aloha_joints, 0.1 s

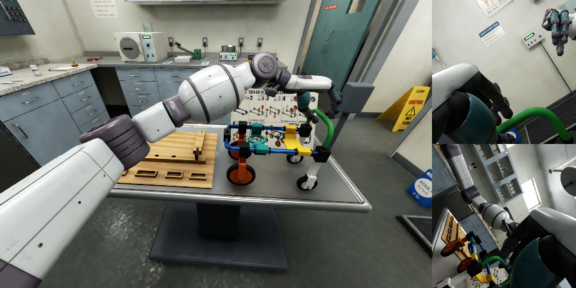R joints 37 52 49 105 126 -92 -69, 522 -538 301, 58 47 -67, 3 81 59, 46, tips 21 25 154, 29 91 154, 6 91 154. L joints 115 10 -68 77 114 -48 -39, 759 -316 280, -2 -54 -84, 4 84 -54, 24, tips 21 -36 153, 34 -80 155, 9 -80 155. Torso joints 292. Base. Head 3 36. Camera 262 5 512, 81 4 -59, 5 -100 0
[2.013, 0.174, -1.180, 1.352, 1.982, -0.832, -0.688, 0.20, 0.021, -0.036, 0.153, 0.034, -0.080, 0.155, 0.009, -0.080, 0.155, 0.638, 0.907, 0.848, 1.836, 2.205, -1.611, -1.207, 0.38, 0.021, 0.025, 0.154, 0.029, 0.091, 0.154, 0.006, 0.091, 0.154, 0.292, 0.000, 0.000, 0.000, 0.053, 0.628]

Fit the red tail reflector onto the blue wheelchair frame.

[2.038, 0.193, -1.181, 1.363, 2.004, -0.839, -0.680, 0.24, 0.021, -0.034, 0.153, 0.034, -0.082, 0.155, 0.009, -0.082, 0.155, 0.637, 0.906, 0.849, 1.838, 2.205, -1.611, -1.206, 0.39, 0.021, 0.025, 0.154, 0.029, 0.090, 0.154, 0.006, 0.091, 0.154, 0.292, 0.000, 0.000, 0.000, 0.050, 0.630]
